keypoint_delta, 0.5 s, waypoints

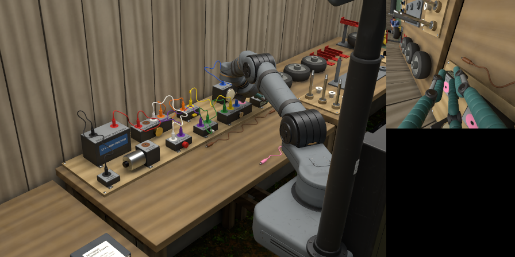R 304 864 1767, 54 62 57, 41 40 -82, 21. Base. Camera 937, 0 50 87, 100 -1 0

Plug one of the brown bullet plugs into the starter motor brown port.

R527545479493499505496499507
